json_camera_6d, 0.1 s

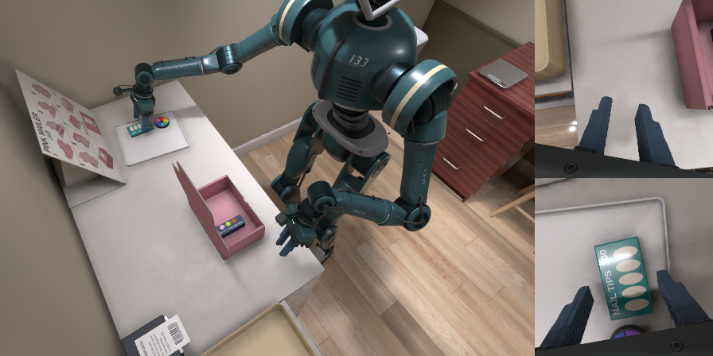R -497 -221 1270, -33 68 66, -55 -70 45, 68. L 43 195 916, -43 72 55, -26 -68 69, 26. Base. Camera 977, 5 -58 -81
{"right": {"position": [-0.497, -0.221, 1.270], "rotation": [-0.765, 0.220, -0.605, -0.554, -0.703, 0.446], "gripper": 0.068}, "left": {"position": [0.043, 0.195, 0.916], "rotation": [-0.863, -0.156, -0.480, -0.259, -0.681, 0.685], "gripper": 0.026}, "base": [0.000, 0.000, 0.000]}

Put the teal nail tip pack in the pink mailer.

{"right": {"position": [-0.501, -0.204, 1.286], "rotation": [-0.760, 0.223, -0.611, -0.561, -0.701, 0.441], "gripper": 0.068}, "left": {"position": [0.042, 0.195, 0.916], "rotation": [-0.863, -0.155, -0.480, -0.258, -0.681, 0.685], "gripper": 0.026}, "base": [0.000, 0.000, 0.000]}
